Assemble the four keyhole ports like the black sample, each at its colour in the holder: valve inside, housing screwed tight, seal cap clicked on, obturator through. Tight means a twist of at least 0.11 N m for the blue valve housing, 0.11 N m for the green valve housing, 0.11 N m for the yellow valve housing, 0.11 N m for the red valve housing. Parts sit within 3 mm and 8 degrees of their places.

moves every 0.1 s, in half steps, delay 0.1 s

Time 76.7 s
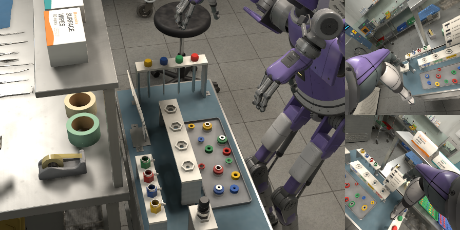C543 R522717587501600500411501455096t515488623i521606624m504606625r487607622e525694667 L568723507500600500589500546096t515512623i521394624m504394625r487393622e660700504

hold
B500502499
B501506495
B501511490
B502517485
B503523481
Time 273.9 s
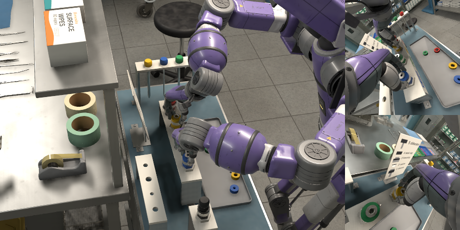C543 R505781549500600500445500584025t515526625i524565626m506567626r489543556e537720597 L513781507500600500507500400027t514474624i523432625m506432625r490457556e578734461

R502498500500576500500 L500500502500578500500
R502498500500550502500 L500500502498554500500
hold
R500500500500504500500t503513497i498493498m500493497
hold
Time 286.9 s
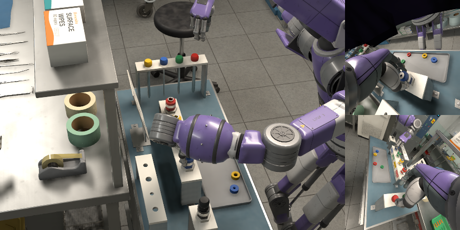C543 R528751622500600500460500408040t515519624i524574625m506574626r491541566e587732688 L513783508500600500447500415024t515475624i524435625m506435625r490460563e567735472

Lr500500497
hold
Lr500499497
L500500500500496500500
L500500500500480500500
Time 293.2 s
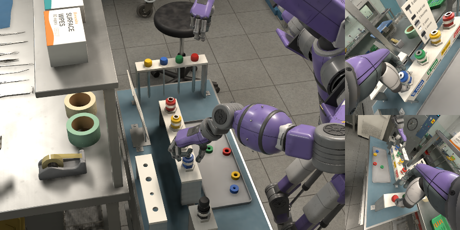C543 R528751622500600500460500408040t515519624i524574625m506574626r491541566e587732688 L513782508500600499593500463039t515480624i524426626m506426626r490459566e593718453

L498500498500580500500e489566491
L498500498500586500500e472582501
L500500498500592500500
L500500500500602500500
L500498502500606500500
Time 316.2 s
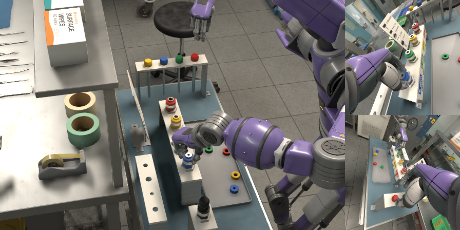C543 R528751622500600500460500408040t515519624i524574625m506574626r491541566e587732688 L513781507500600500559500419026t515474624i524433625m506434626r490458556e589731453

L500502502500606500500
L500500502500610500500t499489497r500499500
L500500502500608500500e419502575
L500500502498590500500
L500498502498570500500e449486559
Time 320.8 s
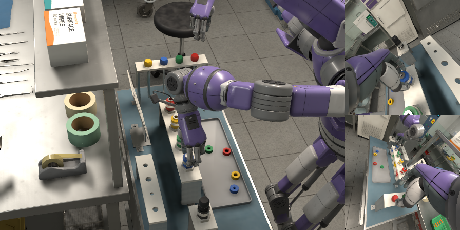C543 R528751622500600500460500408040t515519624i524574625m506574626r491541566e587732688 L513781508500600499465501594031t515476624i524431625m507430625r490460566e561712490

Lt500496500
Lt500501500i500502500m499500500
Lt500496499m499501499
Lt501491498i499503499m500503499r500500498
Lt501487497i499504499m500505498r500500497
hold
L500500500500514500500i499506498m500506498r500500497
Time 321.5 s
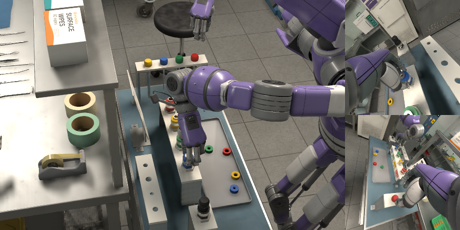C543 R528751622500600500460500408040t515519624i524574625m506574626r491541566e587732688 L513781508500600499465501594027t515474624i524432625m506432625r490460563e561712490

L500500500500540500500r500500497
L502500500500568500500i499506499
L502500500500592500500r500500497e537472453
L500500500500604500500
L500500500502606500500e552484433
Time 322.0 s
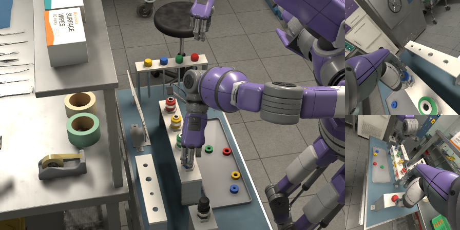C543 R528751622500600500460500408040t515519624i524574625m506574626r491541566e587732688 L513781508500600499530501595026t515474624i524433625m506432625r490460559e568707480

L500500500502606500500t500489498r500499498
L500500500500606500500
L502500500500606500500e569512425
L500500500502606500500t500489497r500499499e570528427
L500500500502602500500e564546432
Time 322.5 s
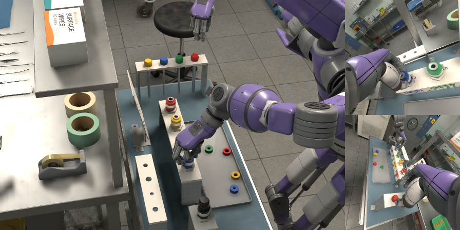C543 R528751622500600500460500408040t515519624i524574625m506574626r491541566e587732688 L513781508500600500596500528026t515474624i524433626m506432625r490458557e585710461

L500500498500596500500
L500500498500588500500r500499499
L500500500502582500500
L498498500502580500500
Re500500498 L498500500500580500500e495560489
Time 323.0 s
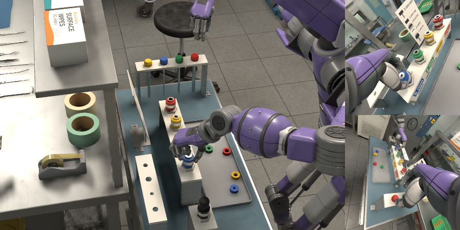C543 R528751622500600500460500408040t515519624i524574625m506574626r491541566e587732688 L513781508500600500587500451026t515474624i524433626m506432625r490457556e593718452

L498500500500586502500e479584495
L500500498500590500500e467576508
L500500500500598500500
L500500502500604500500
L500502502500610500500
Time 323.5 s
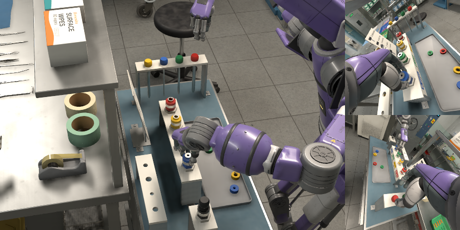C543 R528751622500600500460500408040t515519624i524574625m506574626r490541566e587732688 L513781507500600500521500402026t515474624i524433626m507432625r490457556e583734456

L500500502500610500500e416506573
L500500502498596500500
L500498502498576500500e443488563
L500498502498548498500
hold
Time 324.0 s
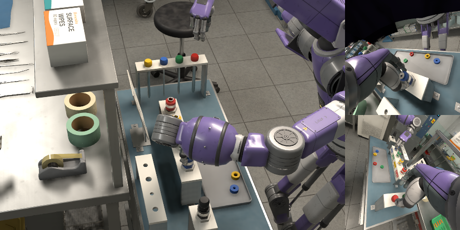C543 R528751622500600500460500408040t515519624i524574625m506574626r491541566e587732688 L513781507500600502448502414026t515474624i524433625m507432625r490457556e567735472

hold
hold
Lt500490498i499504499m500504499
Lt500496499i500502499m500502499
L500500500498496500500t500501500i500499500m500499500
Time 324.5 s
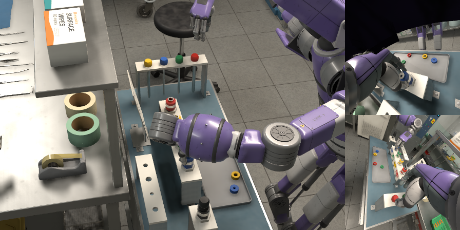C543 R528751622500600500460500408040t515519624i524574625m506574626r491541566e587732688 L513781507501600501447501415027t515474624i524433625m507432625r490457556e567734473

L500500500500490500500t500501500i500499500
L500500500500474500500t500502500i500498500m500498500
L500502500500454500500t500502500i500498500m500498500
L502502500500434502500t500504500i500495500m500495500e551496443
L502502498500422500500i500495500m500496500r500502505
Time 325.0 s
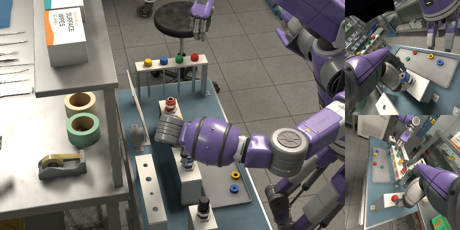C543 R528751622500600500460500408040t515519624i524574625m506574626r490541566e587732688 L513782508500600500477500403033t514478624i524430625m507429625r490457556e573734465

L502502498500416500500r500503506
L500504500500414500500r500503507e562490450
L500504500502414502500r500501506
L500502500502416502500
L502502500502426500500e541476477
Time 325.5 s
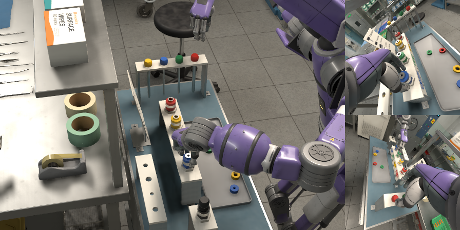C543 R528751622500600500460500408040t515519624i524574625m506574626r491541566e587732688 L513783507500600500552500414039t514480624i524426625m507426625r490460565e589732453

L500500502502444500500
L500500502502468500500
hold
hold
hold
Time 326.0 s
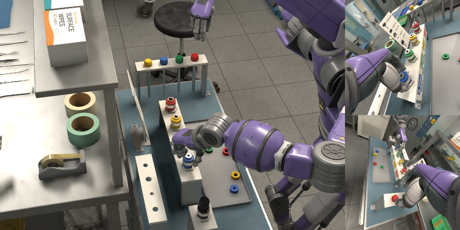C543 R528751622500600500460500408040t515519624i524574625m506574626r491541566e587732688 L513782508500600501572501431039t514480624i524426625m507426625r490460565e592728451

Lt501495500i500505500m500505500
hold
Li500505500m500505500
Lt500496500i500505500m500505500
Lt500501500i500505500m500505500
Li500505500m500501500
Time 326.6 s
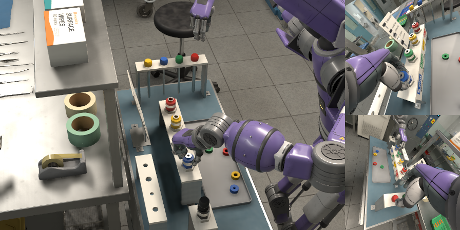C543 R528751622500600500460500408040t515519624i524574625m506574626r491541566e587732688 L513782508500600501572501431028t515476624i524433626m507432626r490460565e592728451

Lt500494499i499502499m500502499
Lt501483496i499505498m499506497r500499498
Lt502475493i498508497m499510496r500500497
Lt502481495i499508498m499508497
L500500500498512500500i499509498m500509497r500500497
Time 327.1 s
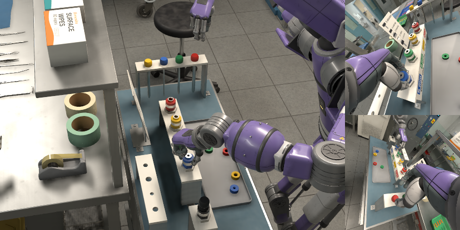C543 R528751622500600500460500408040t515519624i524574625m506574626r491541566e587732688 L513783507500600501572501431025t515474624i524434625m506433625r490460563e592729451

L500500500498536500500r500500497
L498500500500554500500
L498500500502558500500t501481495r500499497
L500500500500556500500t501479494i498510497m500510497
L500500502500552500500t501476492i498512496m500511496r500499497e466506522
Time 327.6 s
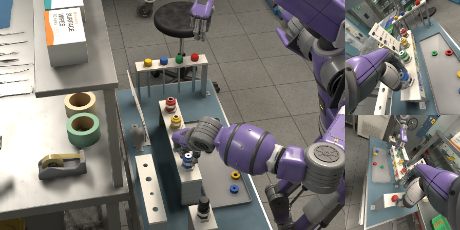C543 R528751622500600500460500408040t515519624i524574625m506574626r491541566e587732688 L513783507500600501542500409025t516474624i524434625m506434625r490459559e586733454

L500502502500548500500t501475492m500512495
L500500500500544500500r500499498
L502500502500536500500t498475492m500510496
L502500502t495475491r500499499
hold
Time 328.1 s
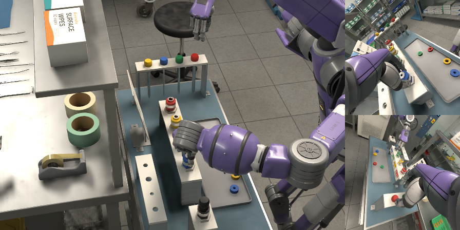C543 R528751622500600500460500408040t515519624i524574625m506574626r491541566e587732688 L513783508500600501505501400024t521474624i523435625m506435625r490458556e579734459

Lt493475491
hold
L500500500500514500500t492476491
L500500500500534500500
L500500500500536500500
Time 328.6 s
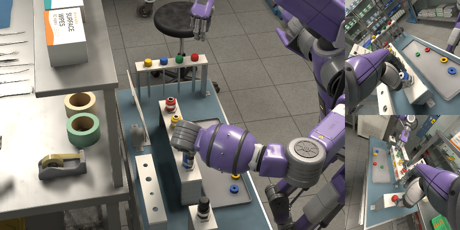C543 R528751622500600500460500408040t515519624i524574625m506574626r491541566e587732688 L513783507500600501494501400023t520473624i523435625m506435625r490457556e577735461

L498500502500520500500t490476492
hold
hold
L496500500500522502500t488477492i499510497e480494519
L496500500500540502500
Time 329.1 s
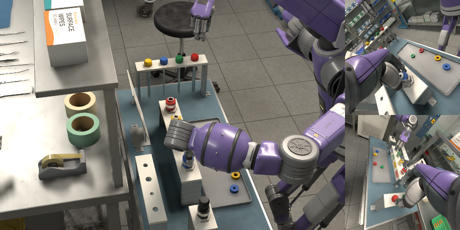C543 R528751622500600500460500408040t515519624i524574625m506574626r491541566e587732688 L514783507500600501481501402022t521472624i524436625m506434625r490457556e574735464

L496500502498532500500
Lt486477491m500512495
L494500503500504502500
Li499506498m500513495
hold
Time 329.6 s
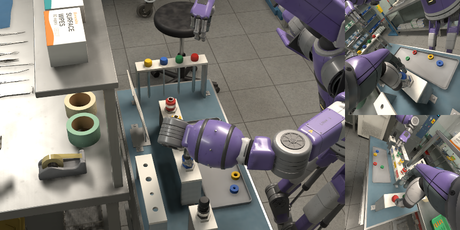C543 R528751622500600500460500408040t515519624i524574625m506574626r491541566e587732688 L514782507500600500467501406020t520471624i524438624m506433625r490457556e572735466

L492502503500504500500
L492502503500522500500
L493502505500538502500
L491500505500530502500
Lt486480492i499504499m500514494
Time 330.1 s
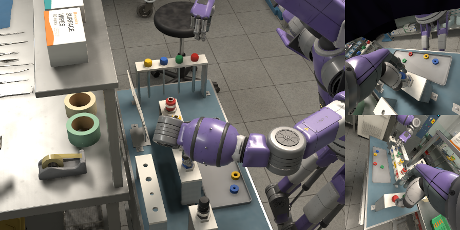C543 R528751622500600500460500408040t515519624i524574625m506574626r491541566e587732688 L514782507501600500451501413019t522469623i524439624m506433625r490457556e568735471

hold
hold
Lt494491497i500503499m500507497
Lt501500500i500501500m500501500
Lt500501500i500499500m500499500
Lt498502500i500498500m500498500
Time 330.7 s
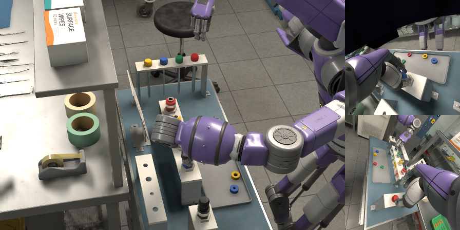C543 R528751622500600500460500408040t515519624i524574625m506574626r491541566e587731688 L514782507500600501450501413020t525470623i524438624m506433625r490457556e568735471

Lt496502500i500498500m500497500
Lt496503500i500498500m500497500
Lt493507501i500492500m500495500r500501504
Lt491508501i499490501r500502506
Lt490508501i499491501r500502508
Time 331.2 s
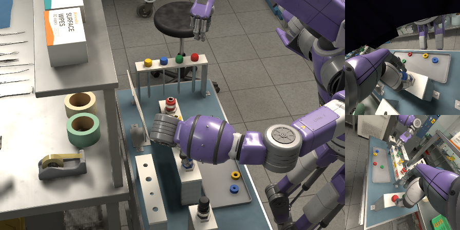C543 R528751622500600500460500408040t515519624i524574625m506574626r491541566e587732688 L513782508500600501449501414032t521476624i524431625m506428625r490458558e567735472

Lt495503500i500497500
L502502500500506500500t499500500r500500504
L500502500500518500500i500501500r500500502
L500500500500520500500t501499500
hold
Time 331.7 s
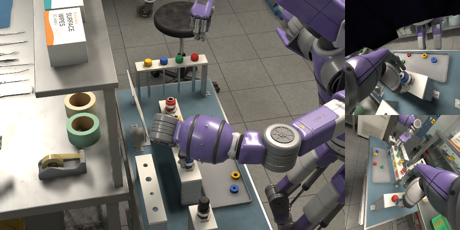C543 R528751622500600500460500408040t515519624i524574625m506574626r491541566e587732688 L513783508500600501443501418039t514481624i524426625m506426625r490460565e566735474

hold
hold
Lt500495500i500505500m500505500
hold
Li500505500m500505500
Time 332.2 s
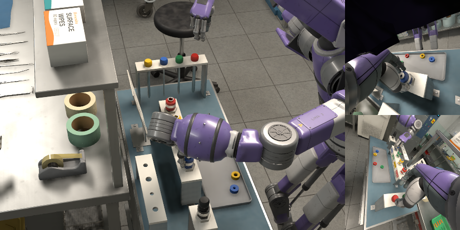C543 R528751622500600500460500408040t515519624i524574625m506574626r491541566e587732688 L513783508500600501441501419033t515477624i524430625m506430625r490460565e566735474

Lt500499500i500505500m500505500
Lt500501500i500505500m500505500
Li500505500m500505500
Li500499500m500505500
Lt501493499i500502499m500502499
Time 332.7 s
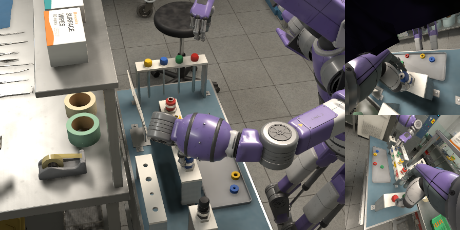C543 R528751622500600500460500408040t515519624i524574625m506574626r491541566e587732688 L513782508500600501441501419029t515479624i524434626m506435626r490460565e566735474

Lt501482496i499507498m500505497r500500498
Lt502479495i499510497m500507496r500500497
L500500500500502500500t501485496i499508498m500507497
Lt501483496i499509498m500508497r500500497
Lr500500497
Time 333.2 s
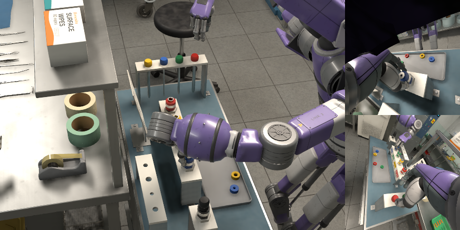C543 R528751622500600500460500408040t515519624i524574625m506574626r491541566e587732688 L513783508500600501440501420025t515475624i524435625m506435625r490460562e565735474

hold
Lr500499497
L500500500500490500500
L500500500500474500500e515494478
L500500498500462500500i498509497r500499498
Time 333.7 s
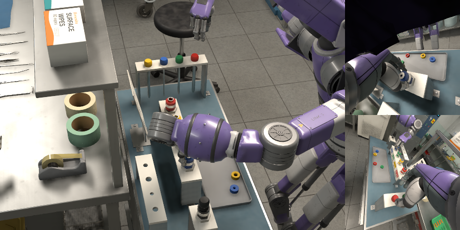C543 R528751622500600500460500408040t515519624i524574625m506574626r490541566e587732688 L513783508500600500447500415025t515475624i524435625m507435625r490459558e567735472

L500500500500460500500
L500500500500470500500
Lt505481494i498509497m499510496r500499499
L500500500500496500500t505479494i498510497
L500500500r500499499
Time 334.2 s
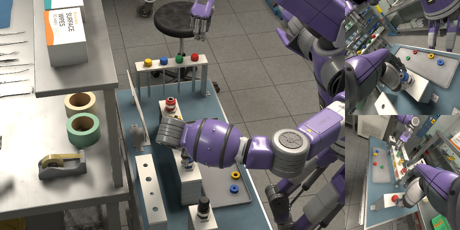C543 R528751622500600500460500408040t515519624i524574625m506574626r491541566e587732688 L513783508500600500466500406025t515475624i524435625m506435625r490457556e571735467

hold
L500500500500486500500t502483496i499509498m500508497
L500500500500462500500t502486497i499508498m500507498
L500500500500436500500t502487497i499507498m500506498e550492451
L500500500500414502500t502488497m500505498
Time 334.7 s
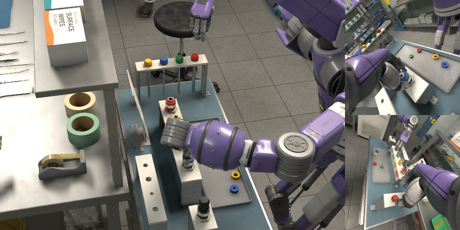C543 R528751622500600500460500408040t515519624i524574625m506574626r491541566e587732688 L513783508500600500492500400025t515475624i524435625m506435625r490457556e576734462

L502500498500400502500
L502500498500398500500e571474453
L502500500502402500500i499506498
L502500500502410502500t502489498e542458481
L502500500500418502500
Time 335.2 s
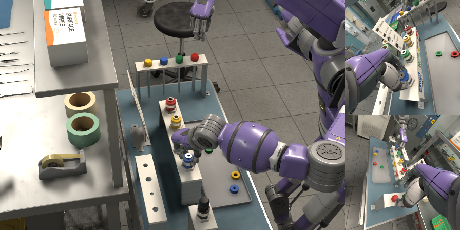C543 R528751622500600500460500408040t515519624i524574625m506574626r491541566e587732688 L513783507500600500571500430025t515475624i524435625m506435625r490457556e592727451

L502500500500420500500t502490498
L502502500500420500500e498496502
L500502500500416500500
L500502500498406500500
L500502502498398500500
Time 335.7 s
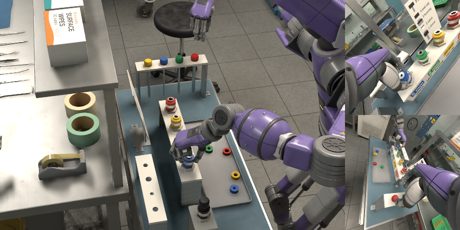C543 R528751622500600500460500408040t515519624i524574625m506574626r491541566e587732688 L513782507500600500600500499026t515475624i524435625m506435625r490457556e590724453

L500502502498394500500
L500502500498396500500
L500502500498394498500e424482572
L500502502498394498500e429480577
L502500502498396498500e437484578
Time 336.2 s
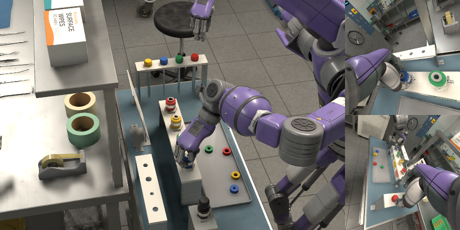C543 R528751622500600500460500408040t515519624i524574625m506574626r491541566e587732688 L513782507500600500558500582026t515475624i524435625m506435625r490457556e572720468

L502502504498396498500e446468585
L500502502498396498500e455456590
L500500502498396498500e462470583
L500500502498394500500e469488572
L500500502500400500500e471502560
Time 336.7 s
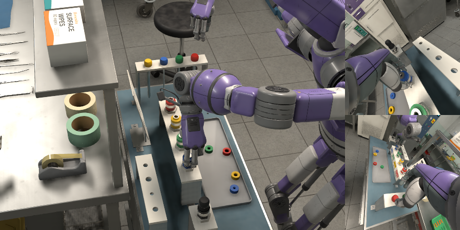C543 R528751622500600500460500408040t515519624i524574625m506574626r491541566e587732688 L513782507500600500466500594026t515475624i524434625m506435625r490457556e561713489

L498500502500416498500e480508547
L498500502500440498500
L498498502500468500500
L500502502500490500500
hold
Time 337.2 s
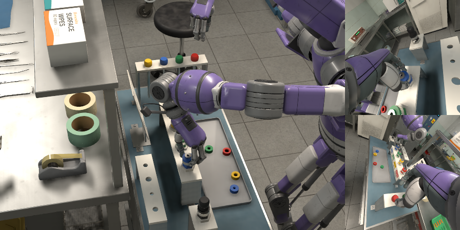C543 R528751622500600500460500408040t515519624i524574625m506574626r491541566e587732688 L513782507500600499427501569026t516475624i524434625m506435625r490457556e558716495

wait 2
Lt500493498i499504499m500503499
L498500500500502500500t500498500i500501500m500501500
L498500500500506500500t500501500i500499500m500499500
L500500500500514500500t500502500i500499500m500499500
L500500500500534500500t500502500i500498500m500498500
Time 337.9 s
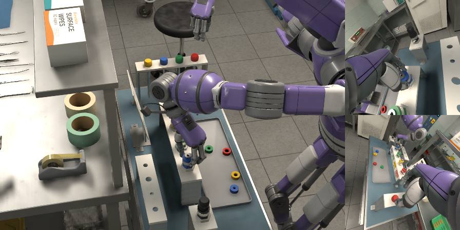C543 R528751622500600500460500408040t515519624i524574625m506574626r491541566e587732688 L513782507500600499430501571028t516476624i525433625m506433625r490457556e558715495

L500500500500556500500t500503500i500498500m500498500e512472486
L500500500500582500500t500504500i500495500m500493500r500501502
L500498500500602500500t500503500m500493500r500501505
L500498500500610500500i499496500m500495500r500501505e537464453
L500498498500608500500m500499500r500501505
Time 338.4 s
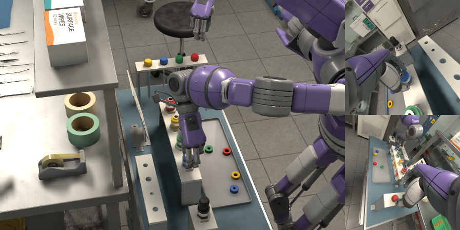C543 R528751622500600500460500408040t515519624i524574625m506574626r491541566e587732688 L513782508500600499490501600038t515480624i525428625m506426625r490458559e565707487

L502500500500610500500r500501505
L502500500502610500500r500501504e556504416
L500500500502610498500r500501503
L500498500500610500500r500501502
L500498500500610500500
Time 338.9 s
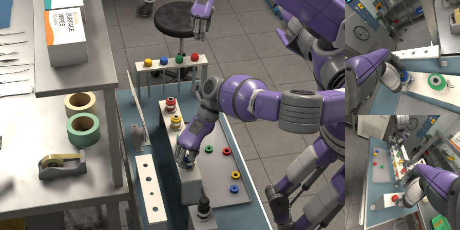C543 R528751622500600500460500408040t515519624i524574625m506574626r491541566e587732688 L513782508500600499579500561040t515481624i524426625m506426625r490459565e580707466

L502500498502608500500e571546423
L500500498502598500500
L500502496502588500500
L498500498500580500500
L498500498502576500500
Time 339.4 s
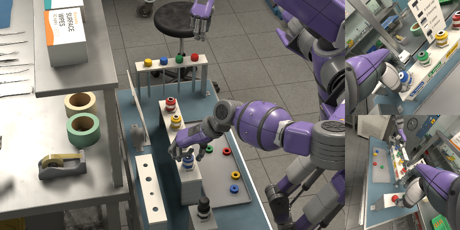C543 R528751622500600500460500408040t515519624i524574625m506574626r491541566e587732688 L513782508500600499597500475040t515481624i524426625m506426625r490460566e593716453

Re500498500 L498498498502574500500e500550486
L498500498500578500500e491572489
L500502498500586500500e474578501
L500502500500592500500
L500500500500600500500
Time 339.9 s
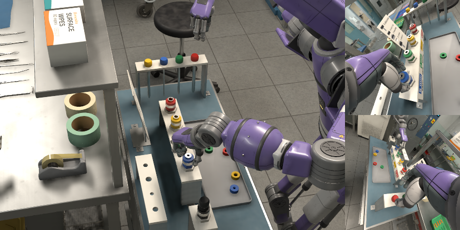C543 R528751622500600500460500408040t515519624i524574625m506574626r491541566e587732688 L513782507500600500555500416040t515481624i524426625m506426625r490460566e588732453

L498498500500606500500
L500500502500610500500
L500500502500610500500e417504579
L500500502498594500500
L498498500498574500500e450486565
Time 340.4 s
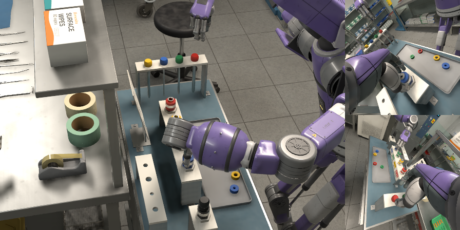C543 R528751622500600500460500408040t515519624i524574625m506574626r491541566e587732688 L513781507500600501464501407040t515481624i524426625m506426625r490460566e569735469

L500500500498544500500
hold
hold
hold
Lt500497500i500502500m500503500
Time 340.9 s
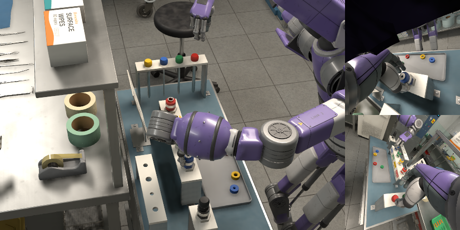C543 R528751622500600500460500408040t515519624i524574625m506574626r491541566e587732688 L513781508500600501440501420040t515481624i524426625m506426625r490460566e565734474

Lt500495500i500505500m500505500
Lm500505500
Lt500496500i500505500m500505500
Lt499501500i500505500m500505500
Li500505500m500505500
